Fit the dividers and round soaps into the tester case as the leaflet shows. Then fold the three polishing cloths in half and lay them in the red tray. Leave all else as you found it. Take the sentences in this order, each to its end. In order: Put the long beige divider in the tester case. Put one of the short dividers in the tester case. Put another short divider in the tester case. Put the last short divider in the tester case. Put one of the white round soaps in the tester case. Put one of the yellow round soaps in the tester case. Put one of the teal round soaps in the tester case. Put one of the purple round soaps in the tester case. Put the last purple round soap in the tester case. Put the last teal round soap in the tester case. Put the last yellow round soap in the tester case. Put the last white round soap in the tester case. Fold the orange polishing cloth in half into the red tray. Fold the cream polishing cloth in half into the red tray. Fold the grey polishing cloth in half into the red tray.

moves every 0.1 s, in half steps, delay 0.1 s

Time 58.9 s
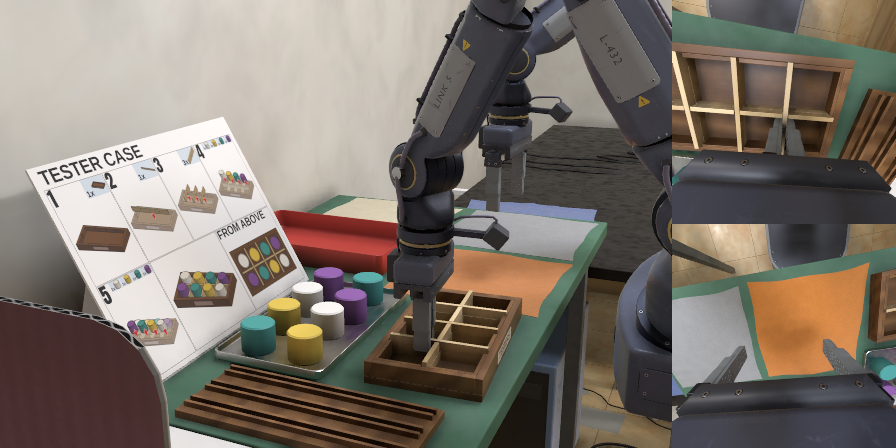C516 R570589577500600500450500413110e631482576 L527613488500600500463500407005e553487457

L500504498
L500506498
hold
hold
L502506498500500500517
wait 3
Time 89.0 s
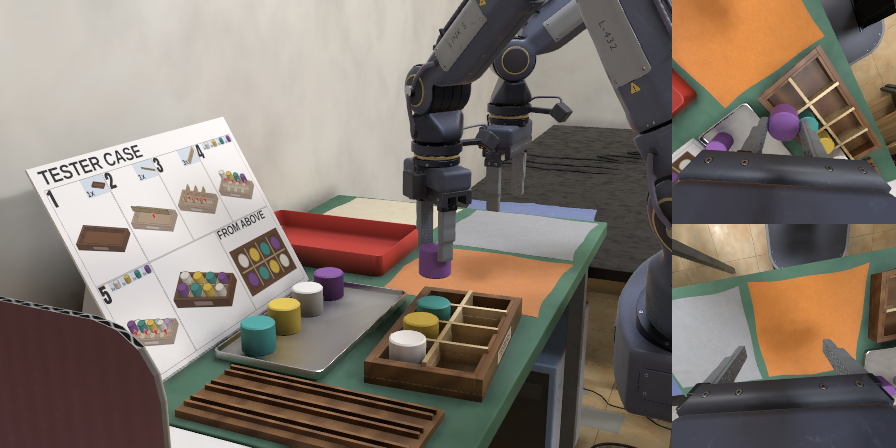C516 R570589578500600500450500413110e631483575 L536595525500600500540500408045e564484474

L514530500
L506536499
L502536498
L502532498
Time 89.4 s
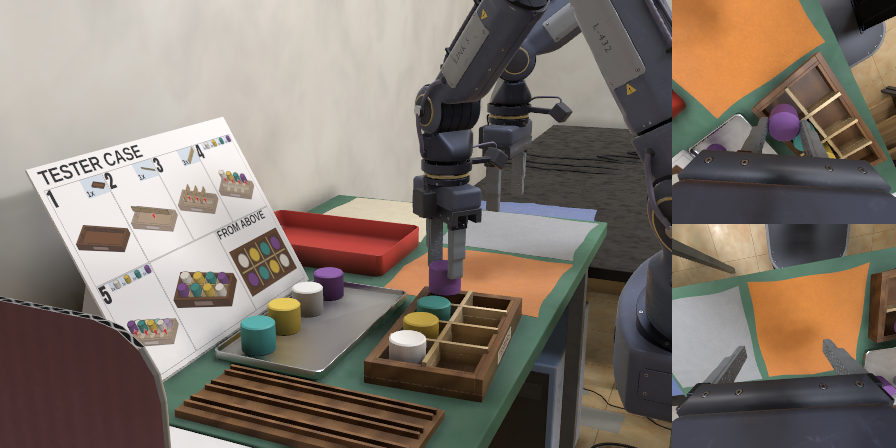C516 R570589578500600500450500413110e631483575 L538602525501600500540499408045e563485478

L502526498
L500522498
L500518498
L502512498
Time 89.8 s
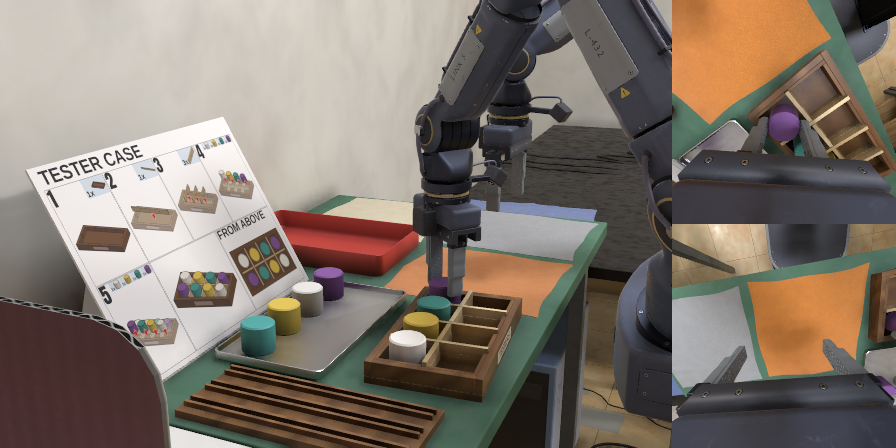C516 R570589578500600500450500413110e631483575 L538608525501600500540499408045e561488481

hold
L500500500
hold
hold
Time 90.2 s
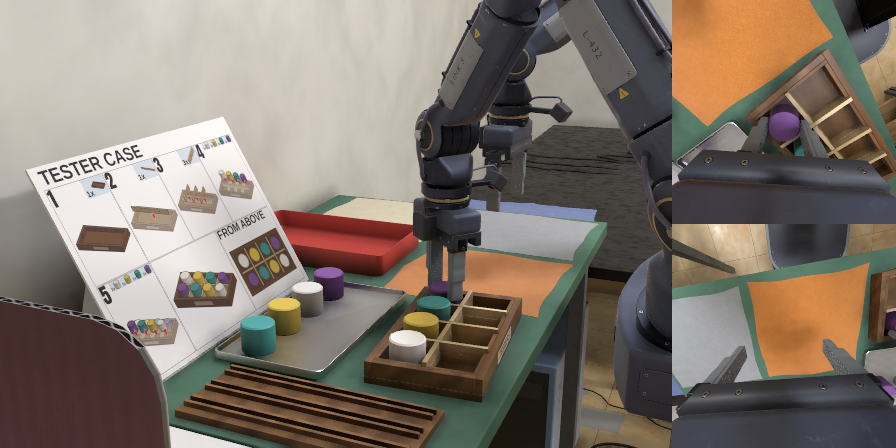C516 R570589578500600500450500413110e631483575 L538609525501600500540500408045e560488482

L502500498500500500516
hold
hold
hold
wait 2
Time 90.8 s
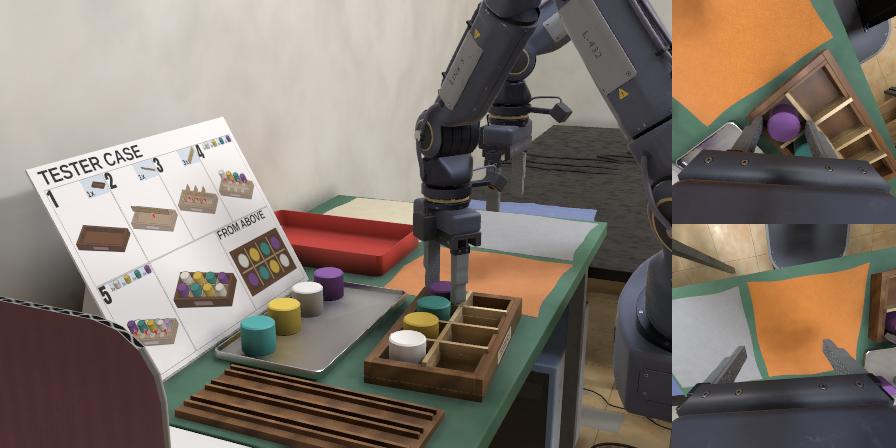C516 R570589578500600500450500413110e631483575 L538609525501600500540499408061e560489483

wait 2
L500488498
L500476498
L500462500
L498454502
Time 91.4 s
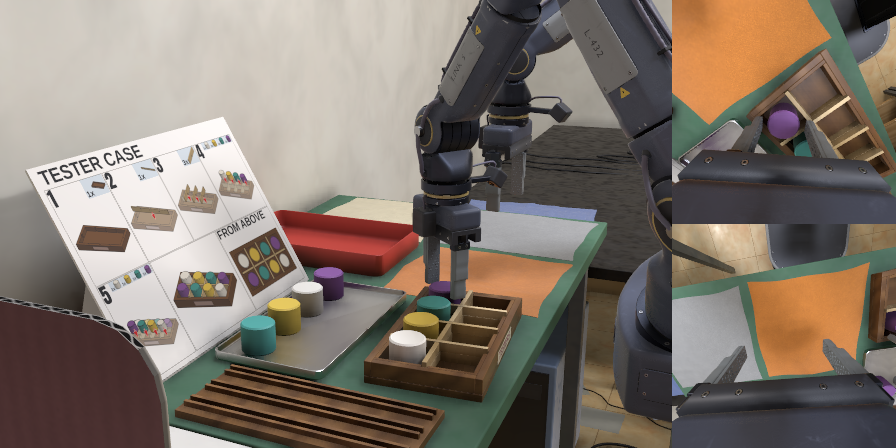C516 R570589578500600500450500413110e631483575 L538607525501600500540499408061e561487481

L481456508
L462466518
L442484527
L429496536
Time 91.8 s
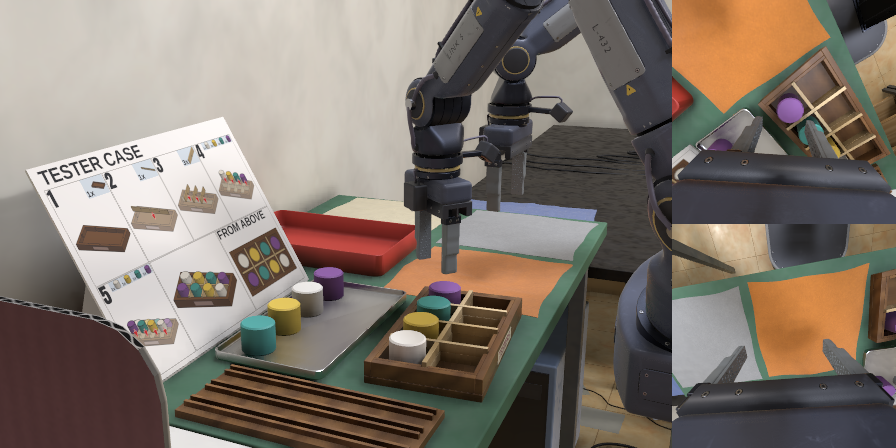C516 R570589578500600500450500413110e631483575 L534598527501600500540500408061e562486478

L425500537
L423500535
L421500535
L423500537
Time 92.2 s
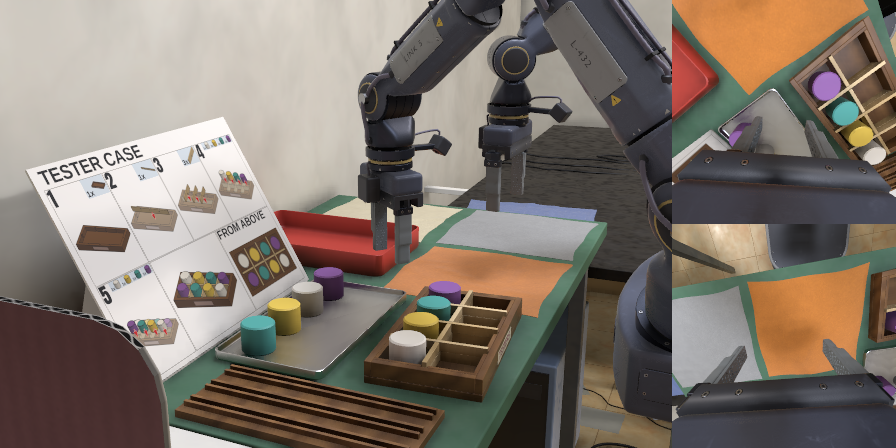C516 R570589578500600500450500413110e631483575 L517598536501600499540499408061e554493484

L429498536
L436500531
L449510524
L466522516
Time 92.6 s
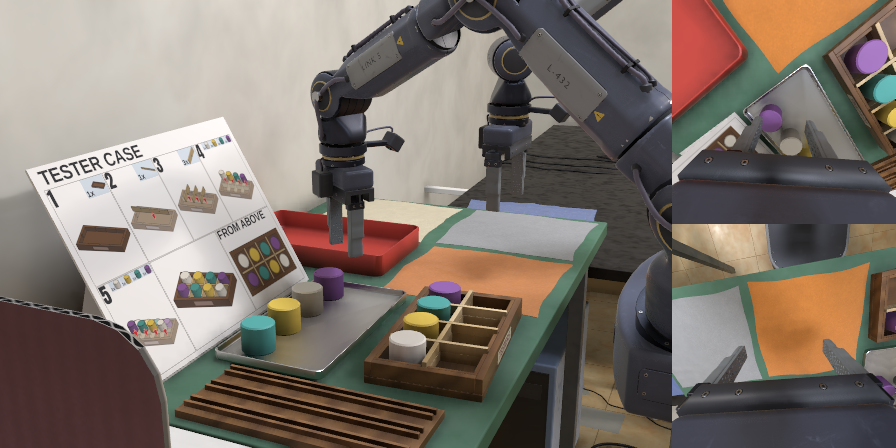C516 R570589578500600500450500413110e632482575 L501598544501600499540499408061e547503491

L481532508
L494536503
L500536500
L502532498
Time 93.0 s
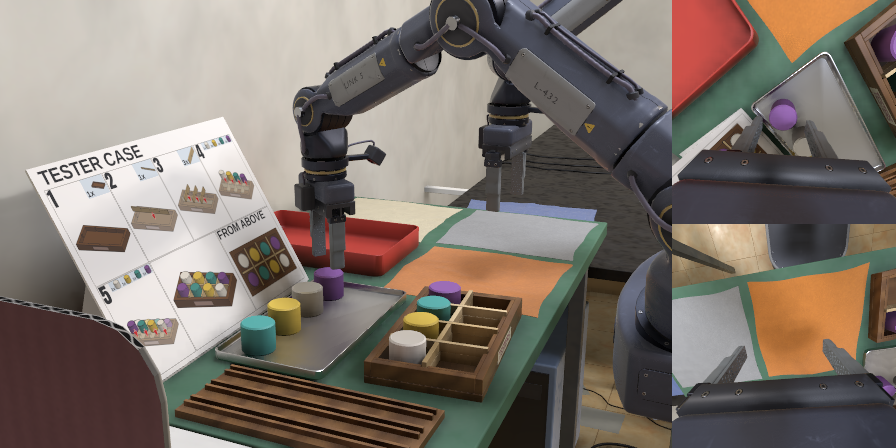C516 R570589578500600500450500413110e632482575 L496604546501600499540499408061e543510495

L502524498
L500516498
L500508498
hold
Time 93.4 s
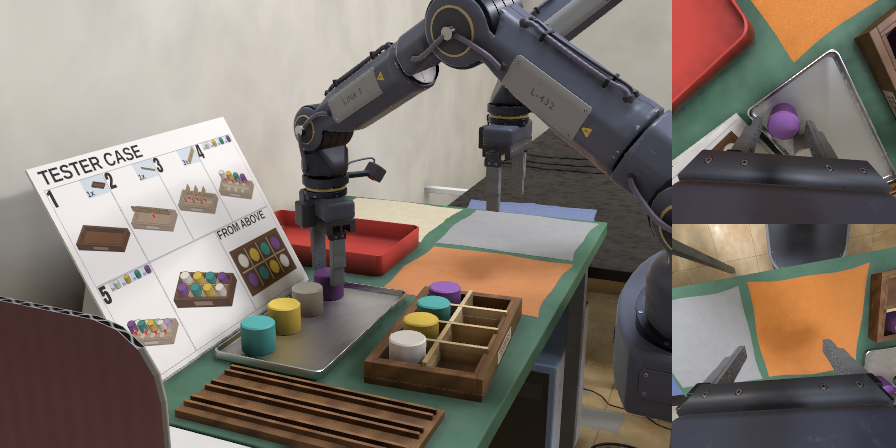C516 R570589578500600500450500413110e632482575 L496610546501600500540499408061e542513496

hold
hold
L502498498500500500478
hold
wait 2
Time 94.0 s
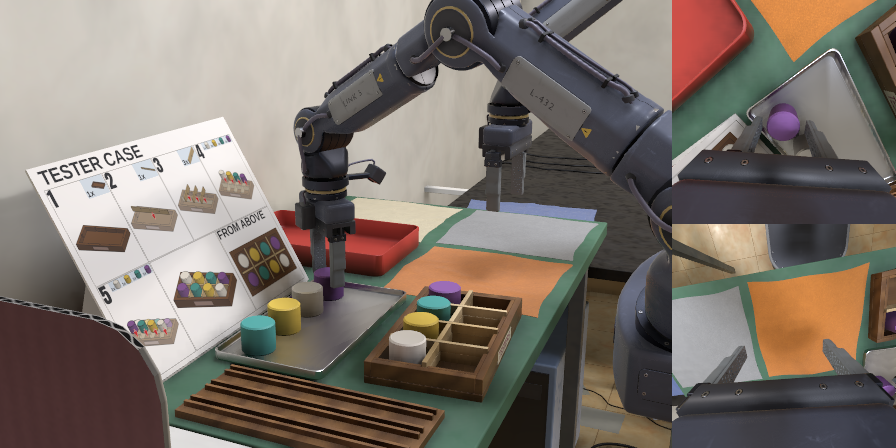C516 R570589578500600500450500413110e632482575 L496611546501600500540499408057e542513496

hold
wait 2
L502498500502500500493
L502498500502500500504
hold
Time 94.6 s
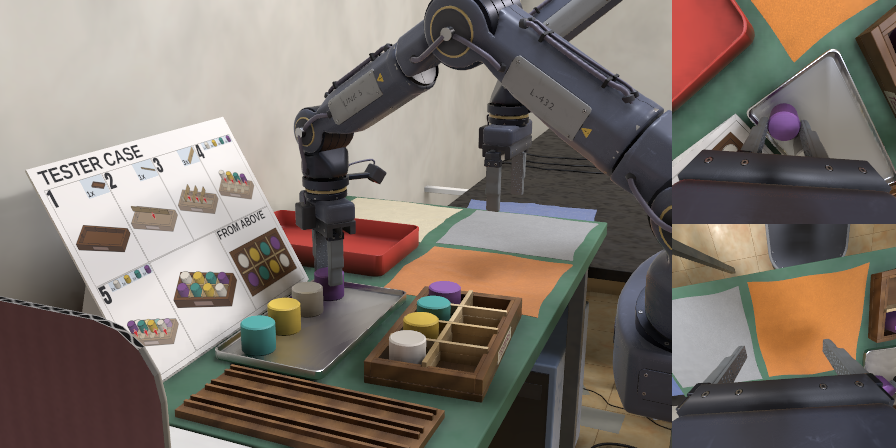C516 R570589578500600500450500413110e632482575 L496611546501600500540500408045e542513496

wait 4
L500488498
L500476498
L502460498
L502450496
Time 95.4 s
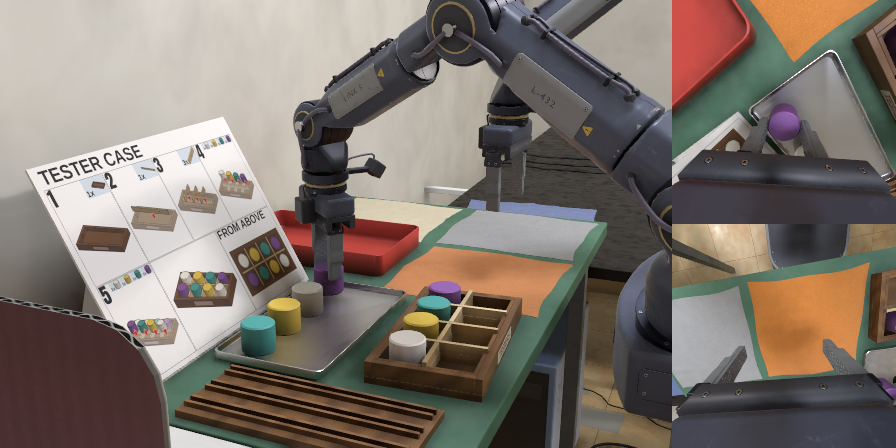C516 R570589578500600500450500413110e632482575 L496607546501600500540500408045e542512495

L503440492
L508440485
L523456462
L535476442e518452452
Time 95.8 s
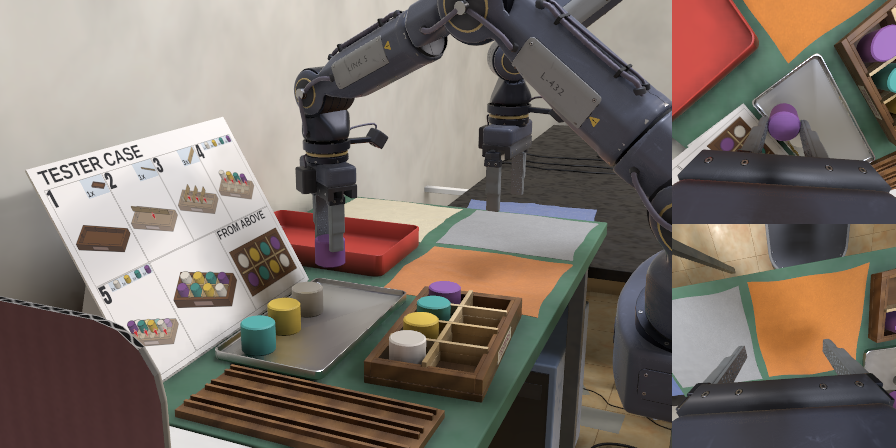C516 R570589578500600500450500413110e632482575 L497595544501600501540500408045e545505492

L541490428e519454446
L543496425498500500500e520456446
L545498423
L545498423
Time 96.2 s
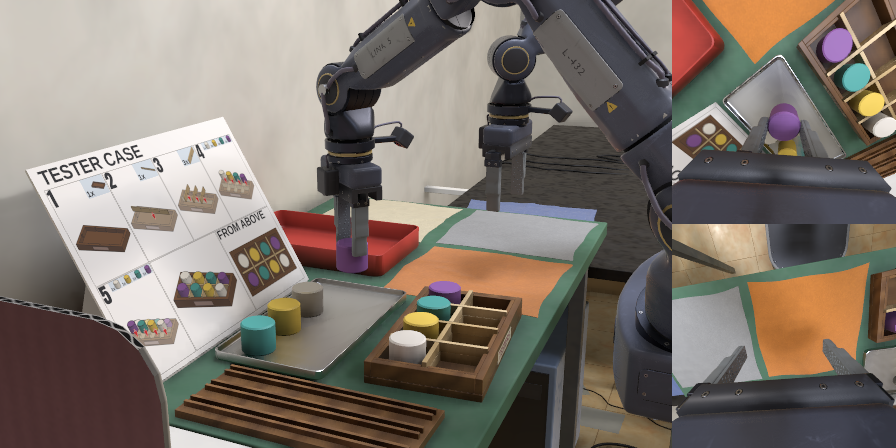C516 R570589577500600500450500413110e632483575 L506594528500600500540500408045e550494480

L546498421
L545498423
L543498423
L543498425
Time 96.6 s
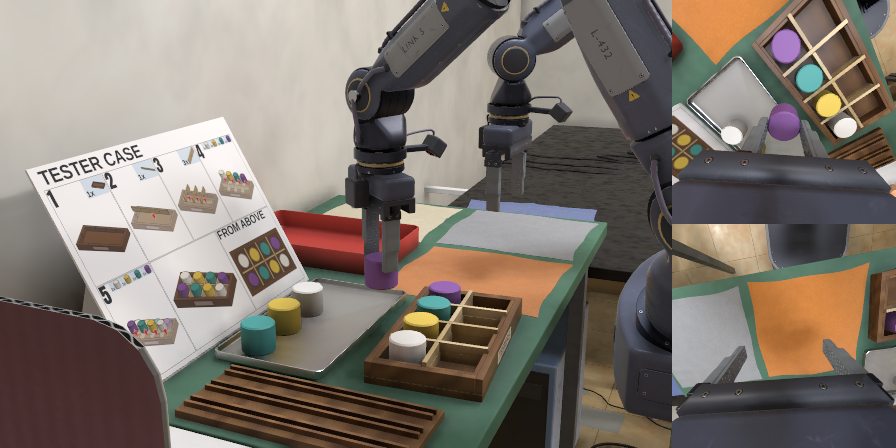C516 R570589577500600500450500413110e631482576 L516594511500600500540500408045e556486468

L543498425
L543498429
L540498430
L538498436
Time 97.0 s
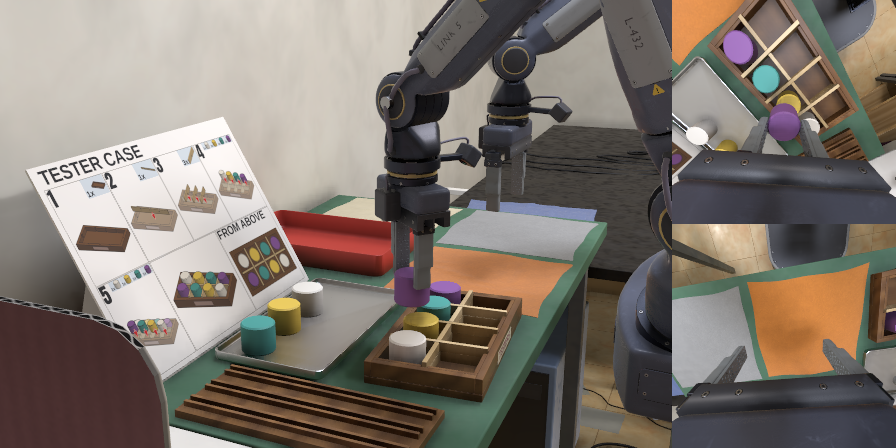C516 R570589577500600500450500413110e631482576 L525593496500600500540500408045e563481456

L536498438
L533498443
L530502449
L525506457
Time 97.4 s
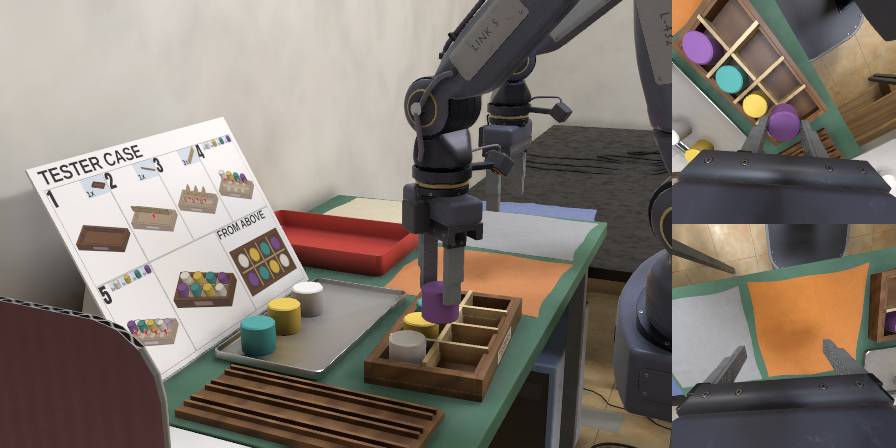C516 R570589577500600500450500413110e631483576 L532594482500600500540500408045e570478445

L520516468
L513524479
L507530491
L504536496
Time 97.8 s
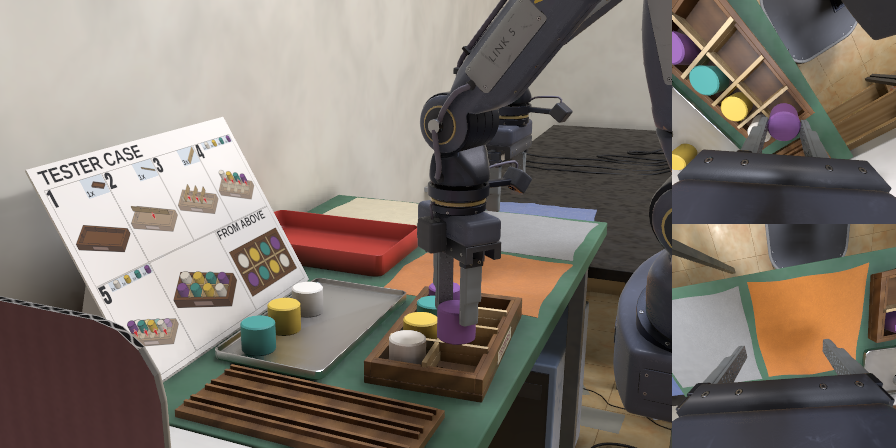C516 R570589577500600500450500413110e631483576 L535598476501600500540500408045e572478442

L502534500
L502530500
L502524498
L502522498
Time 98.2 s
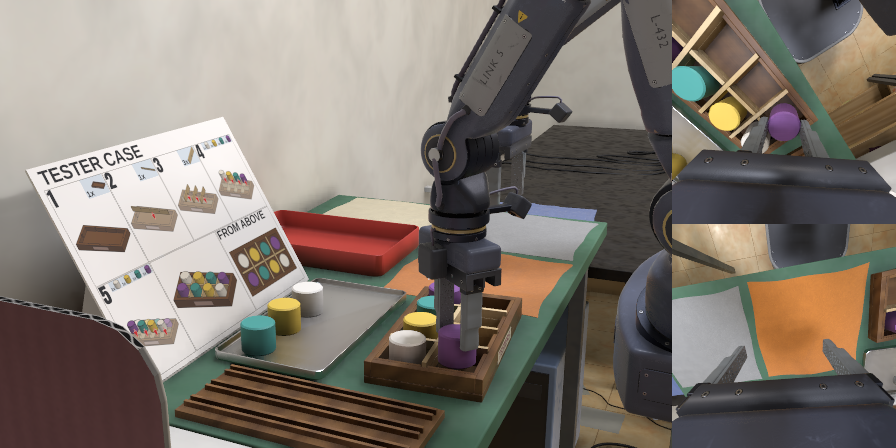C516 R570589577500600500450500413110e631483576 L536606476501600500540499408045e566480448

L502518500
L500510500
L500504498
hold
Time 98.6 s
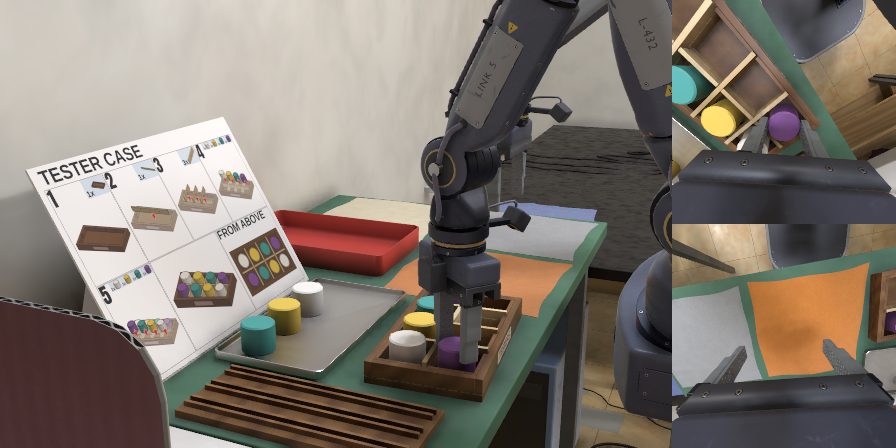C516 R570589577500600500450500413110e631482575 L536609476501600500540499408045e563481451

hold
L502500500500500500516
hold
hold
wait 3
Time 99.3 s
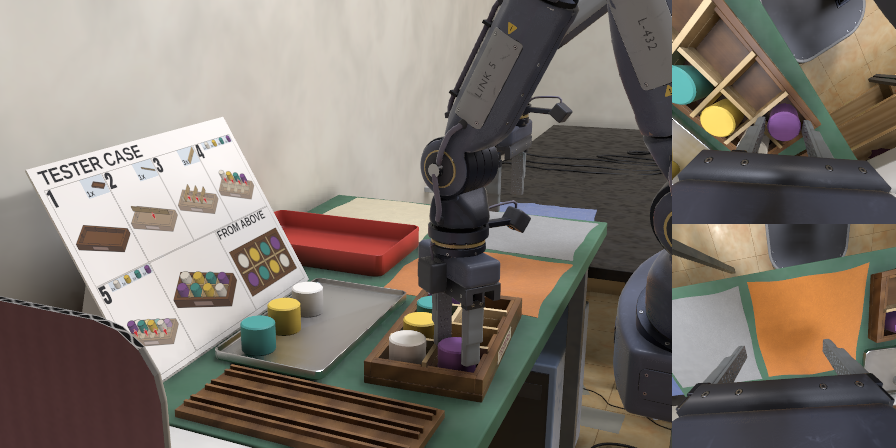C516 R570589577500600500450500413110e631483576 L536609476501600500540499408060e562481451

hold
hold
L502488498
L502476498
L502462500
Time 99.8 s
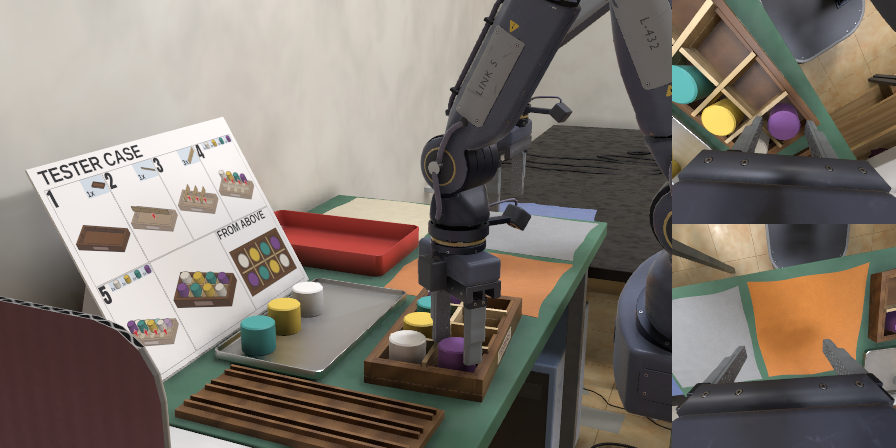C516 R569589578500600500450500413110e631483575 L536608476501600500540499408061e563481450

L496454502
L481458508
L462468514
L439482521
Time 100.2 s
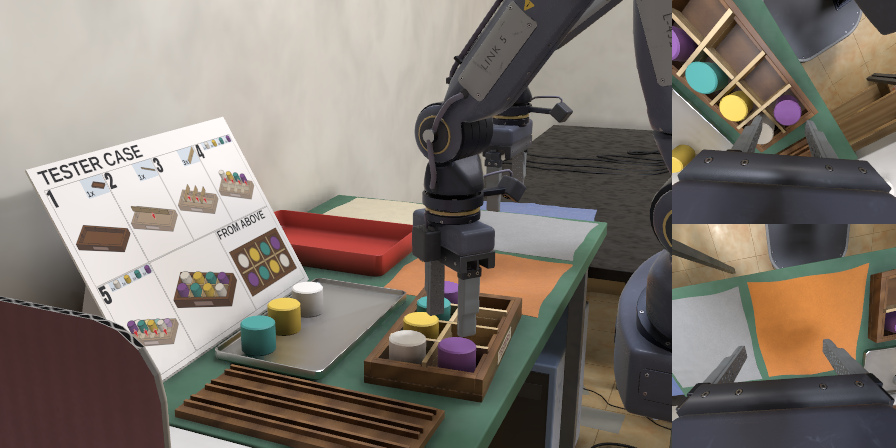C516 R570589577500600500450500413110e631483576 L533599477501600500540500408061e569479445

L424494527
L420500529
L420500529
L418500531
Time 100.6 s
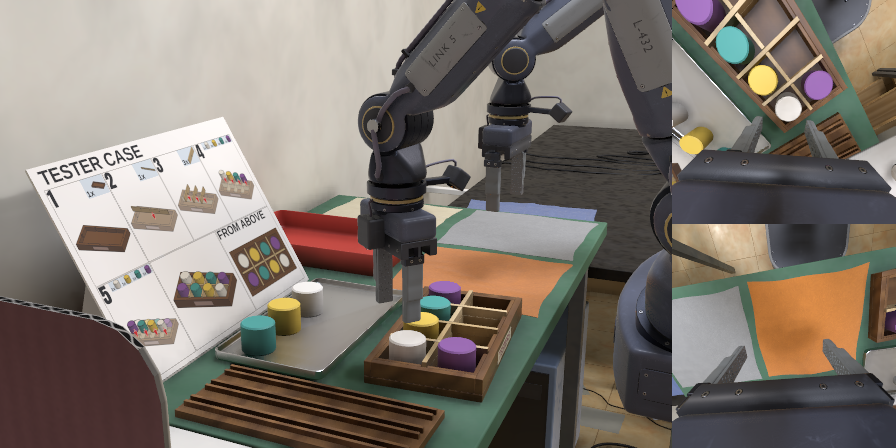C516 R569589578500600500450500413110e631483576 L516598483501600499540499408061e561482451

L418500531
L418498529
L420498529
L422500529
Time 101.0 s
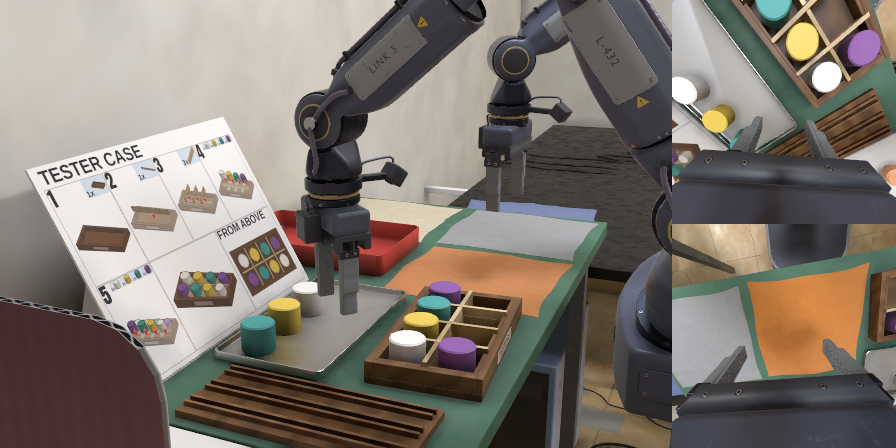C516 R570589577500600500450500413110e631482575 L498598490501600499540499408061e551488459

L422500527
L426498526
L435500524
L447510520
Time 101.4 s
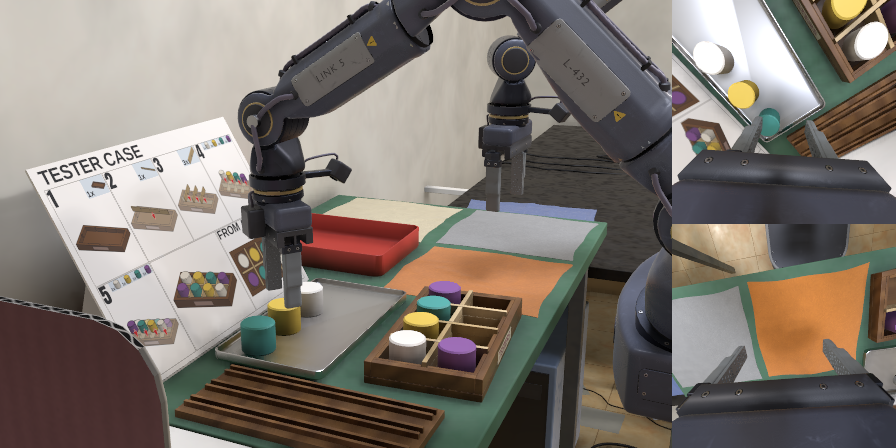C516 R570589577500600500450500413110e631482575 L480598496501600500540499408061e541497465

L464520512
L481530506
L494538503
L500536500
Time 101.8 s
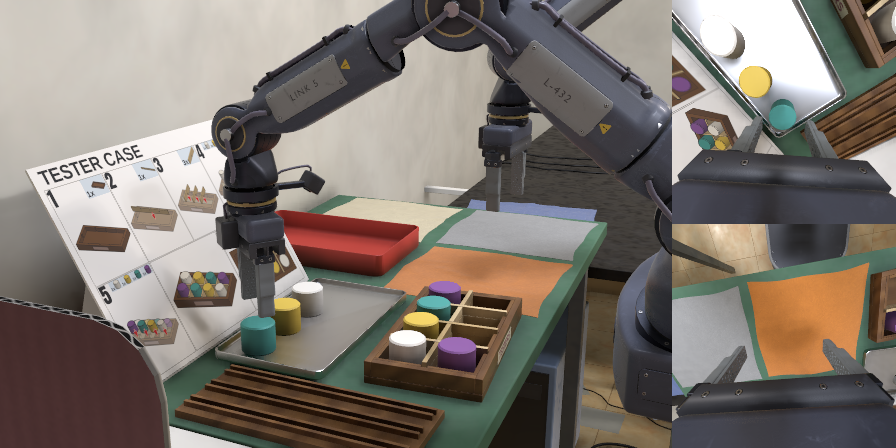C516 R570589577500600500450500413110e632482575 L474603499501600500540499408061e535505469

L502532498
L502522498
L502516500
L502508500
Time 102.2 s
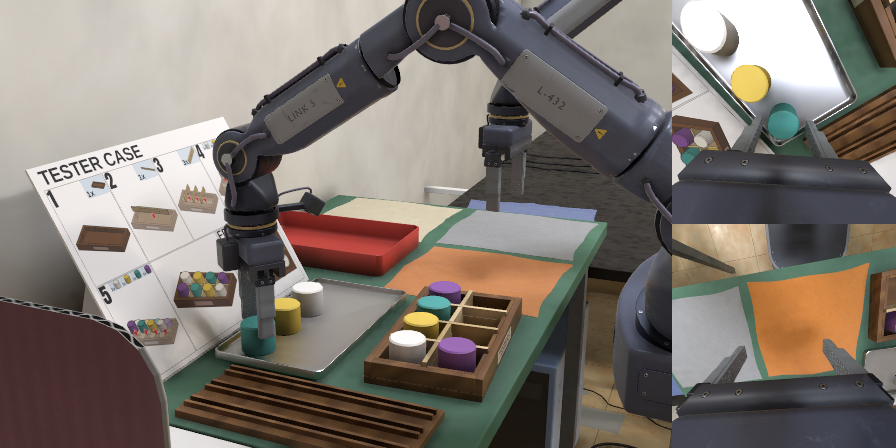C516 R570589577500600500450500413110e632482575 L473610499501600500540499408061e533508470

hold
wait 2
L502498500500500500478
hold
hold
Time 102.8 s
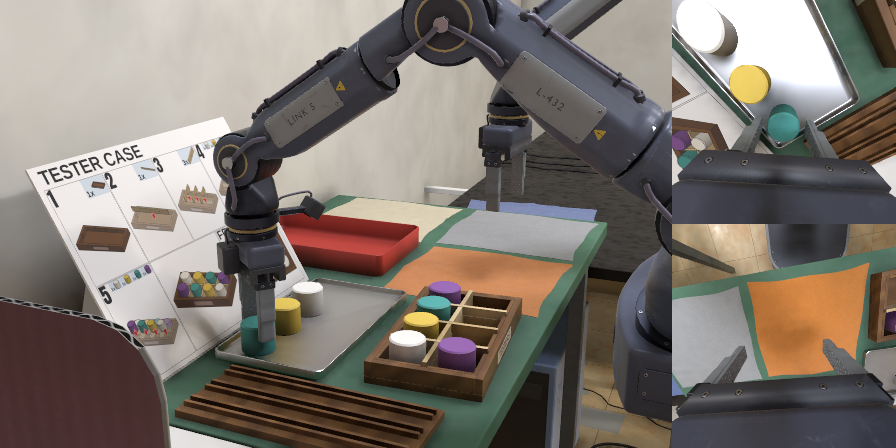C516 R570589577500600500450500413110e632482575 L473611499501600500540499408061e532509471

hold
L502498498
hold
L502498498500500500493
hold
L500498500500500502504
hold
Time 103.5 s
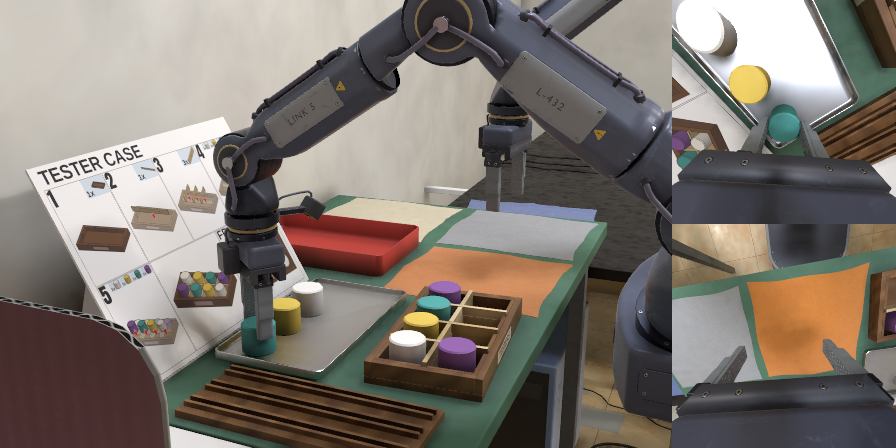C516 R570589577500600500450500413110e632482575 L474611499501600500540499408045e532509471

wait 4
L502498498
hold
hold
hold
L502488500
L502476500
L502462500
